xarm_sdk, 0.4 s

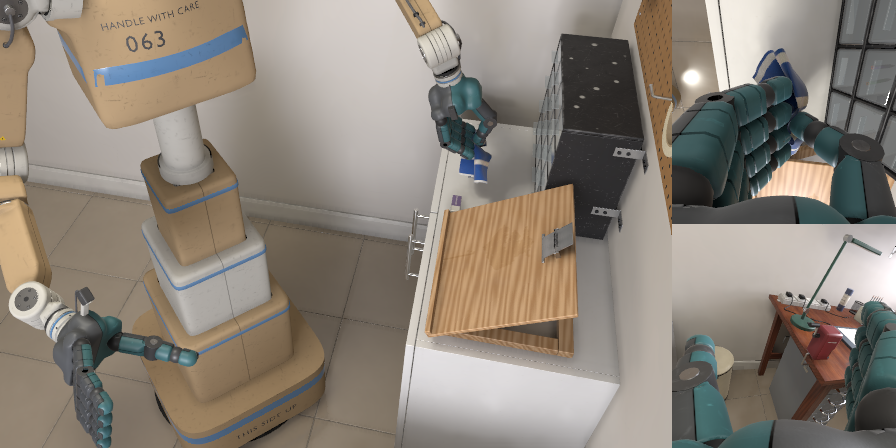R 543 -293 972, 91 40 -9, 40 -87 29, 156, tips 0 -96 181, 43 93 184, 14 93 184, -14 93 184, -43 93 184. L 314 600 959, 19 32 -93, 63 68 37, 0, tips 0 20 178, 43 -2 183, 14 -2 183, -14 -2 183, -43 -2 183. Camera 1192 -310 1920, -60 36 -71, 53 85 -1
right.set_servo_cartesian([543.3, -293.2, 972.5, 106.4, -72.4, 97.8])
right.set_gripper_position(850)
right.move_thumb(0.0, -95.8, 180.6)
right.move_index(42.7, 92.9, 183.7)
right.move_middle(14.2, 92.9, 183.7)
right.move_ring(-14.2, 92.9, 183.7)
right.move_little(-42.7, 92.9, 183.7)
left.set_servo_cartesian([314.0, 599.8, 959.3, 158.4, -4.0, 138.7])
left.set_gripper_position(0)
left.move_thumb(0.0, 20.1, 178.1)
left.move_index(42.7, -2.0, 182.6)
left.move_middle(14.2, -2.1, 182.6)
left.move_ring(-14.2, -2.1, 182.6)
left.move_little(-42.7, -1.9, 182.5)

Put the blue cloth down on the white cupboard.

right.set_servo_cartesian([542.9, -292.2, 973.0, 106.2, -72.4, 97.9])
left.set_servo_cartesian([287.2, 682.5, 930.1, 160.3, -4.6, 139.0])
left.move_thumb(0.0, -1.8, 168.2)
left.move_index(42.7, 7.6, 178.3)
left.move_middle(14.2, 7.5, 178.3)
left.move_ring(-14.2, 7.5, 178.3)
left.move_little(-42.7, 6.4, 178.1)
